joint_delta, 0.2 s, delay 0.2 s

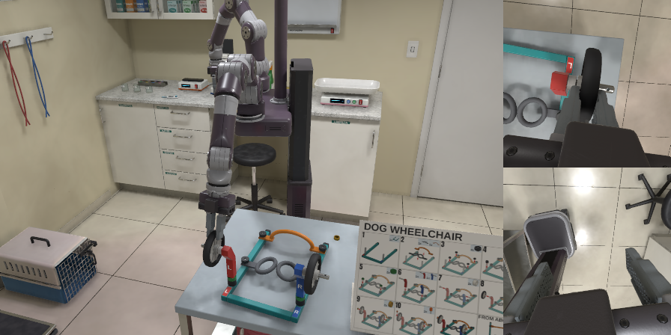R joints 42 1 30 115 0 34 -42, 277 -385 335, 0 0 -100, 0 -100 0, 94. L joints 86 48 27 63 9 28 -21, 111 730 208, 9 24 -97, 95 -31 1, 20. Torso joints 915. Base. Camera -98 1684 898, 9 -89 -44, -100 -9 -2

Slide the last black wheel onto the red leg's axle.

L504503498497501503496515 B500500500
